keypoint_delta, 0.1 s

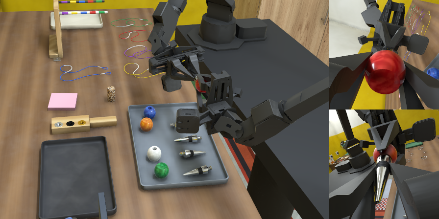R 103 506 851, 45 1 -89, -89 8 -45, 16. L 111 500 817, -40 -1 92, 4 100 3, 30. Camera 694, 4 58 81, 100 -6 0

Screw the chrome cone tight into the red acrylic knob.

R501500500494488497509512505 L501499500484491493519507508
